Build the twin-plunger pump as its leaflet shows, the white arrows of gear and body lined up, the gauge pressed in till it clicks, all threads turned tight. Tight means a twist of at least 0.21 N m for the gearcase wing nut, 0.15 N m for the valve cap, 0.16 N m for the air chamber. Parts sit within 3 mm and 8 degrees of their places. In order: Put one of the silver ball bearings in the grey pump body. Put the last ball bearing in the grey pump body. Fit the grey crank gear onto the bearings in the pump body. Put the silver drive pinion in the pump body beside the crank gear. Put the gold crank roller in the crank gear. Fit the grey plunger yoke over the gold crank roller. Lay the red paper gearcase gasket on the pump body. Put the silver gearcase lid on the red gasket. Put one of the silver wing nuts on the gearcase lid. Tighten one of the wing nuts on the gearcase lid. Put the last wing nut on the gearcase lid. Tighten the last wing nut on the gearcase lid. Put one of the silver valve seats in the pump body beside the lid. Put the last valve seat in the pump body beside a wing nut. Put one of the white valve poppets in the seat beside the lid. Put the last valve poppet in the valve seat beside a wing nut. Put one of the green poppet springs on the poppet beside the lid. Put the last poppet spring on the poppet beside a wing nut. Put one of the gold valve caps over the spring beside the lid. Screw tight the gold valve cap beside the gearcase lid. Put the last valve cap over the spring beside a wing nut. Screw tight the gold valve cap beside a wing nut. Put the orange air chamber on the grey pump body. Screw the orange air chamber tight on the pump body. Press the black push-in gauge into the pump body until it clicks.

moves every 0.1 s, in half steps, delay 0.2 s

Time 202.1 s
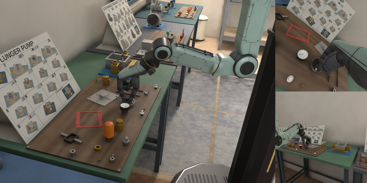C529 R497653517500600500404499528001t519541649i521570651m508553590r486548580e612610521

Rt501512497i501494497m500499496r500500496
Rt501510497i501493497
Ri501492498m500500496r500500496
R498492501t501508498m500500496r500500497
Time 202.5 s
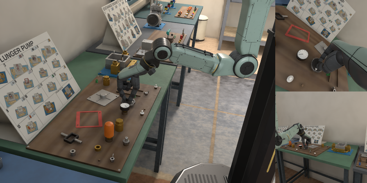C529 R497653517500600500404500528000t520544649i521570650m508552586r486548577e612610521

R498482501m500500496r500500497
R500474500m500500496r500501497
R500470500
R500478500m500500496r500501497
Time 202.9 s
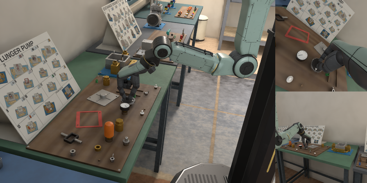C529 R497650517500600500404500528000t520544649i521570651m508553582r486549573e612610521

hold
Rm500500497r500501497
Rm500501497
R500496500
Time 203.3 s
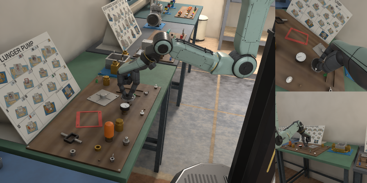C529 R497648517500600500404500528000t520544649i521570651m508553578r486550570e611610521

R500486506r500501499
R499474515
R495470532
R491470550
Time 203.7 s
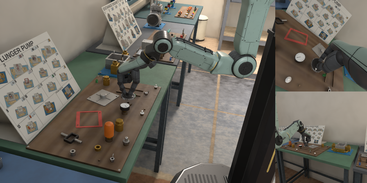C529 R497645519499600500404499528000t520544649i521570651m508554576r486551568e610610521

R490472570
R489474585
R488476599
R484476606
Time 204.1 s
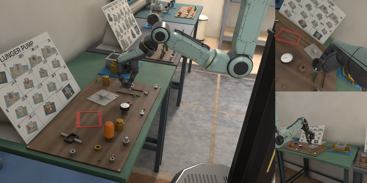C529 R495640531499600500404500528000t520544649i521570651m508554576r486551568e607610520

R483476609
R484478611
R484478611
R486478610
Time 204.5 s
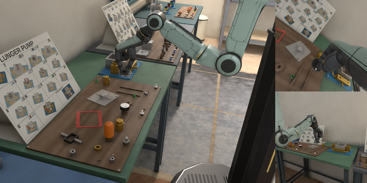C529 R491634557500600499404500528000t520544649i521570651m508554576r486551568e596609525

R486478610503498501500
R483476609
R483476609
R486480610
